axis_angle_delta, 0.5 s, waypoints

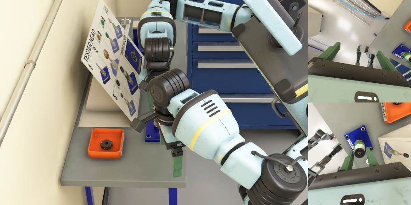R 454 -145 102, 0 0 -100, 88 -47 0, 37. L 508 190 211, 0 0 -100, 0 -100 0, 110. Base. Camera 743 1085 1091, -17 -77 -61, -97 24 -3

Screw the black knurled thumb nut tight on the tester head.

right position: 0.0 0.0 0.0; rotation: 0.00 0.00 -1.00 11.9; gripper: 0.0
left position: 0.0 0.0 0.0
